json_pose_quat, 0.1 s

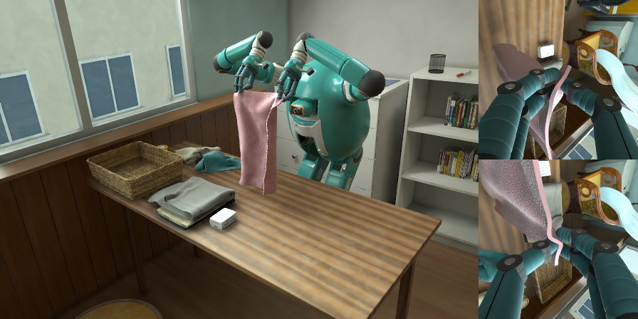R 512 -15 1191, 67 7 -73, 73 9 68, 0, tips 0 -7 146, 12 5 147, -12 5 148. L 486 185 1188, 67 7 -74, 74 9 67, 0, tips 0 9 147, 12 -6 148, -12 -4 148. Base. Camera 1506 1155 1557, -58 -71 -40, -75 65 -6
{"right": {"position": [0.512, -0.015, 1.191], "rotation": [0.244, 0.620, 0.695, 0.271], "gripper": 0.000, "thumb": [0.000, -0.007, 0.146], "index": [0.012, 0.005, 0.147], "middle": [-0.012, 0.005, 0.148]}, "left": {"position": [0.486, 0.185, 1.188], "rotation": [0.240, 0.622, 0.697, 0.266], "gripper": 0.000, "thumb": [0.000, 0.009, 0.147], "index": [0.012, -0.006, 0.148], "middle": [-0.012, -0.004, 0.148]}, "base": [0.000, 0.000, 0.000]}

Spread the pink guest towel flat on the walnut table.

{"right": {"position": [0.512, -0.015, 1.192], "rotation": [0.245, 0.620, 0.695, 0.271], "thumb": [0.000, 0.012, 0.136], "index": [0.012, -0.008, 0.140], "middle": [-0.012, -0.012, 0.139]}, "left": {"position": [0.486, 0.185, 1.189], "rotation": [0.241, 0.621, 0.697, 0.266], "thumb": [0.000, -0.011, 0.137], "index": [0.012, 0.009, 0.140], "middle": [-0.012, 0.013, 0.140]}}
